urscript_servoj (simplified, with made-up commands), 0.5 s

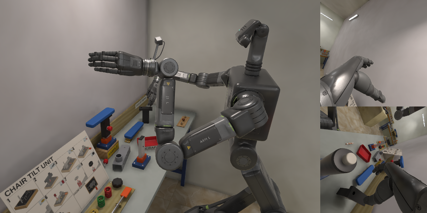R joints 53 50 -37 62 101 -84 -111, 543 -374 972, 41 8 -91, -20 98 0, 80, tips 15 -1 124, 23 94 126, 6 94 126, -10 40 66, -21 39 60. L joints 59 26 -15 123 -11 -90 85, 536 288 1408, 97 -14 -22, -23 -85 -48, 96, tips 15 12 123, 21 -106 124, 4 -106 125, -13 -107 122, -28 -104 102. Torso joints 370. Base. Camera 179 989 1604, 19 -88 -43, -97 -22 3
right: servoj([0.9166, 0.8735, -0.6499, 1.0817, 1.7562, -1.4647, -1.9360])
right: rq_move(43)
right: set_thumb([0.015, -0.001, 0.124])
right: set_index([0.023, 0.094, 0.126])
right: set_middle([0.006, 0.094, 0.126])
right: set_ring([-0.010, 0.040, 0.066])
right: set_little([-0.021, 0.039, 0.060])
left: servoj([1.0359, 0.4550, -0.2640, 2.1411, -0.1869, -1.5657, 1.4775])
left: rq_move(0)
left: set_thumb([0.015, 0.012, 0.123])
left: set_index([0.021, -0.106, 0.124])
left: set_middle([0.004, -0.106, 0.125])
left: set_ring([-0.013, -0.107, 0.122])
left: set_little([-0.028, -0.104, 0.102])
set_torso([0.370])
set_base([0.000, 0.000, 0.0000])

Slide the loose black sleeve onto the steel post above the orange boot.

right: servoj([0.9442, 0.8367, -0.6180, 0.8564, 1.7685, -1.5012, -2.2070])
right: rq_move(42)
right: set_thumb([0.015, 0.000, 0.124])
right: set_index([0.023, 0.094, 0.125])
right: set_ring([-0.010, 0.040, 0.065])
left: servoj([1.0361, 0.4550, -0.2640, 2.1419, -0.1873, -1.5668, 1.4773])
